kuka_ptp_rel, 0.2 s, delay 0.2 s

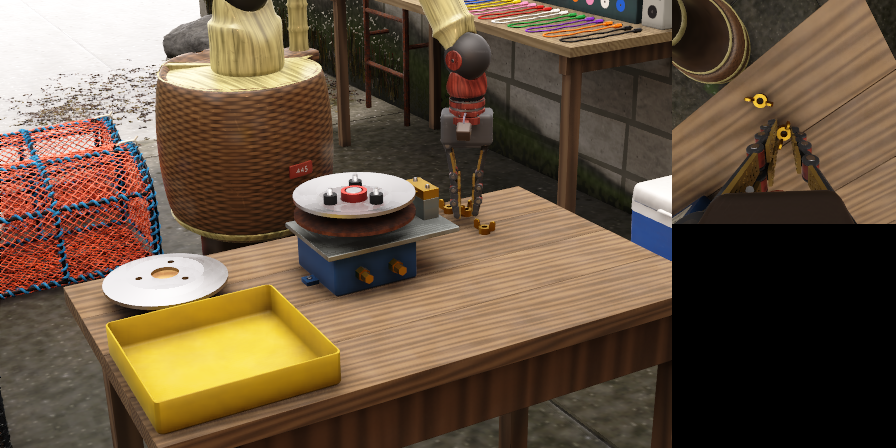R joints -5 30 37 81 0 33 -126, 627 53 36, 0 0 -100, 75 66 0, 18. Torso joints 263. Base. Camera 1846 -1271 727, -71 59 -37, 65 76 -4

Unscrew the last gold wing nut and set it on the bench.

PTP_REL {A1 0.08, A2 0.12, A3 -0.02, A4 -0.12, A5 0.01, A6 0.02, A7 -0.08}
GRIP(34.7)
